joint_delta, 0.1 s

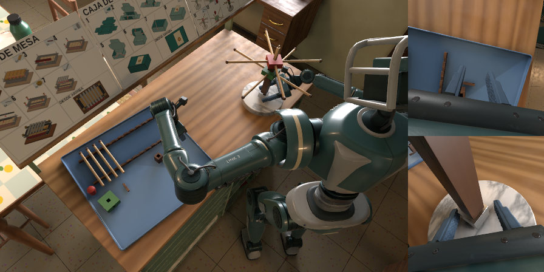R joints 51 13 -68 70 98 -45 -59, 497 119 860, 3 85 -52, 100 -4 0, 67. L joints 81 118 -90 108 -72 76 -70, 240 530 957, 14 -25 -96, -84 -55 2, 40. Torso joints 409. Base. Camera -382 544 1916, 53 -10 -84, -11 -99 4

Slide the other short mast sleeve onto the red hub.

R497493482478481498500500 L517510440389528468429500 T499 B500500500
